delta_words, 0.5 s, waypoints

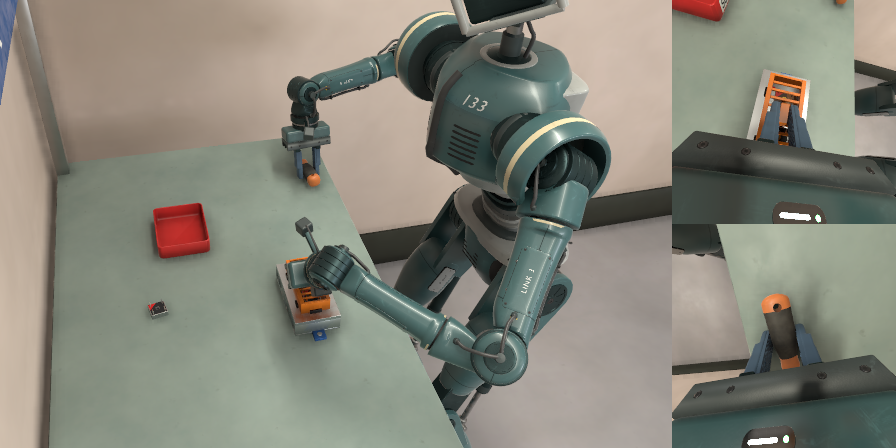R -27 983 1420, 8 98 -19, -93 0 -37, 32. L -14 920 981, -20 71 68, 96 0 28, 13. Base. Camera 1000, 3 63 78, 100 -4 0

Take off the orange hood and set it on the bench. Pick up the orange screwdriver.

R left 1 up 60 near 2 tipaway 0 close 32 L right 4 up 43 near 6 tipaway 0 close 13 B500500500
